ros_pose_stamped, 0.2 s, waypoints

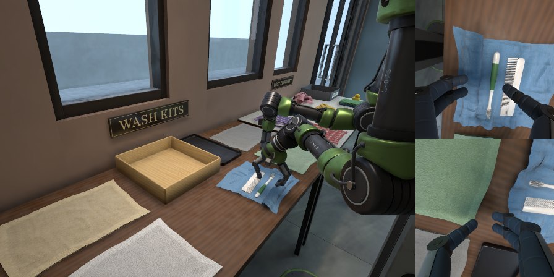R 460 -184 82, 0 0 -100, -35 94 0, 24, tips 0 -21 145, 12 21 147, -12 20 146. L 328 33 60, 0 0 -100, 100 10 0, 56, tips 0 38 138, 12 -35 138, -12 -35 137. Base. Camera 51 749 546, 58 -71 -41, -76 -64 4
right_pose: {position: {x: 0.4597, y: -0.1845, z: 0.0821}, orientation: {x: 0.179, y: -0.984, z: -0.001, w: 0.001}}
right_gripper: {position: 0.0243}
right_thumb: {thumb_x: 0.0000, thumb_y: -0.0211, thumb_z: 0.1454}
right_index: {index_x: 0.0115, index_y: 0.0207, index_z: 0.1465}
right_middle: {middle_x: -0.0115, middle_y: 0.0200, middle_z: 0.1464}
left_pose: {position: {x: 0.3282, y: 0.0331, z: 0.0599}, orientation: {x: 0.672, y: 0.740, z: 0.002, w: 0.001}}
left_gripper: {position: 0.0565}
left_thumb: {thumb_x: 0.0000, thumb_y: 0.0383, thumb_z: 0.1378}
left_index: {index_x: 0.0115, index_y: -0.0354, index_z: 0.1375}
left_middle: {middle_x: -0.0115, middle_y: -0.0350, middle_z: 0.1369}
base: {forward: 0.0000, left: 0.0000, turn_left: 0.000}

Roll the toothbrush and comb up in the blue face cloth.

right_pose: {position: {x: 0.4596, y: -0.1839, z: 0.0823}, orientation: {x: 0.179, y: -0.984, z: -0.001, w: 0.001}}
right_gripper: {position: 0.0241}
right_thumb: {thumb_x: 0.0000, thumb_y: -0.0219, thumb_z: 0.1455}
right_index: {index_x: 0.0115, index_y: 0.0202, index_z: 0.1468}
right_middle: {middle_x: -0.0115, middle_y: 0.0199, middle_z: 0.1464}
left_pose: {position: {x: 0.3356, y: 0.0267, z: 0.0564}, orientation: {x: 0.672, y: 0.740, z: 0.000, w: -0.003}}
left_gripper: {position: 0.0289}
left_thumb: {thumb_x: 0.0000, thumb_y: 0.0241, thumb_z: 0.1294}
left_index: {index_x: 0.0115, index_y: -0.0223, index_z: 0.1306}
left_middle: {middle_x: -0.0115, middle_y: -0.0235, middle_z: 0.1305}
base: {forward: 0.0000, left: -0.0001, turn_left: 0.000}
